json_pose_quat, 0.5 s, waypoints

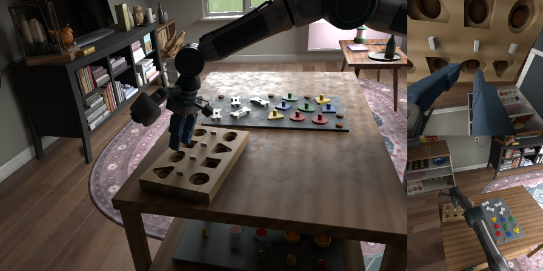R 824 185 75, 26 10 -96, 30 94 18, 31. Base. Camera 483 920 529, 29 -83 -47, -96 -28 -8
{"arm": {"position": [0.824, 0.185, 0.075], "rotation": [0.119, 0.164, 0.977, 0.071], "gripper": 0.031}, "base": [0.000, 0.000, 0.000]}

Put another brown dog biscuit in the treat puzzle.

{"arm": {"position": [0.663, 0.087, 0.083], "rotation": [0.077, 0.106, 0.988, 0.077]}}
